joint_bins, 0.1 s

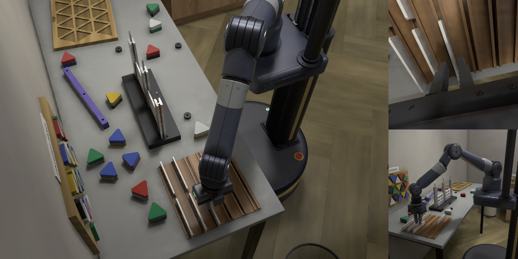R joints -50 73 51 0 56 -41, 443 464 60, 0 0 -100, -100 -2 0, 19. Torso joints 587. Base. Camera 676 913 1167, -21 -53 -82, -93 38 -1

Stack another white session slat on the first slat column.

128 132 126 128 126 128 43 128 128 128 128
